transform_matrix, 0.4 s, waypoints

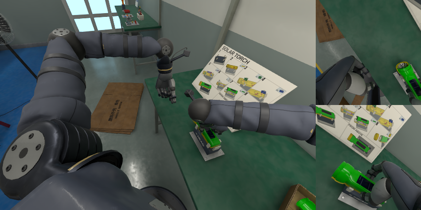R 463 34 80, 2 2 -100, 81 -59 1, 36, tips 15 19 124, 23 70 125, 6 70 124, -10 43 56, -22 42 51. L 458 221 153, -39 -67 -63, -33 -54 77, 5, tips 15 -33 125, 16 -61 125, 6 -44 74, -10 -41 66, -21 -39 59. Base. Head 37 48. Camera 109 47 546, 54 40 -74, 60 -80 0
right matrix: 0.587 0.809 0.024 0.463 0.809 -0.588 0.016 0.034 0.027 0.010 -1.000 0.080; gripper: 0.036; thumb: 0.015 0.019 0.124; index: 0.023 0.070 0.125; middle: 0.006 0.070 0.124; ring: -0.010 0.043 0.056; little: -0.022 0.042 0.051
left matrix: 0.858 -0.331 -0.392 0.458 -0.513 -0.539 -0.668 0.221 0.009 0.774 -0.633 0.153; gripper: 0.005; thumb: 0.015 -0.033 0.125; index: 0.016 -0.061 0.125; middle: 0.006 -0.044 0.074; ring: -0.010 -0.041 0.066; little: -0.021 -0.039 0.059
base: 0.000 0.000 0.000
head: 0.644 0.839

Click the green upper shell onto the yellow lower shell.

right matrix: 0.586 0.810 0.002 0.462 0.810 -0.586 0.012 0.033 0.011 -0.006 -1.000 0.058; gripper: 0.021; thumb: 0.022 0.074 0.095; index: 0.021 0.043 0.115; middle: 0.005 0.045 0.114; ring: -0.010 0.042 0.056
left matrix: 0.858 -0.328 -0.395 0.461 -0.513 -0.539 -0.668 0.222 0.007 0.776 -0.631 0.152; gripper: 0.004; index: 0.015 -0.061 0.126; middle: 0.006 -0.044 0.073; ring: -0.010 -0.041 0.065
